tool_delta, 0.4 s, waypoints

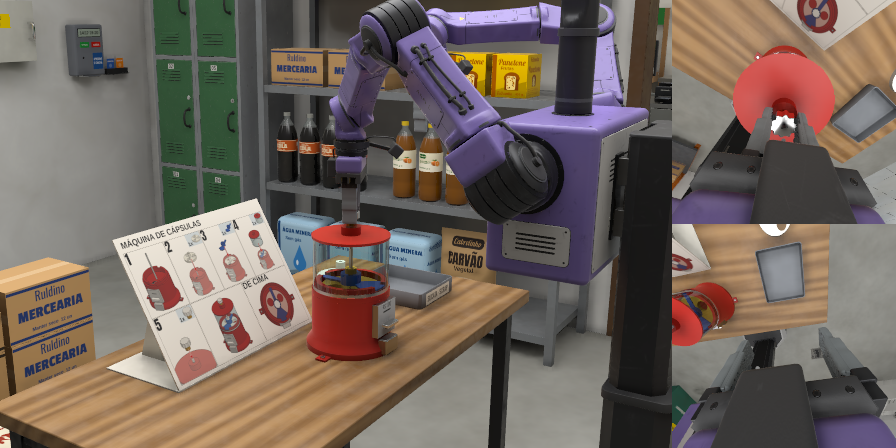R 216 238 1853, 0 100 0, 54 0 84, 94. L 30 385 1584, 0 100 0, 14 0 99, 33. Base. Camera 1420, 0 25 97, 100 0 0

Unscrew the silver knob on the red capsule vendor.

R500500500500500500500 L499499500500500392467 B500500500
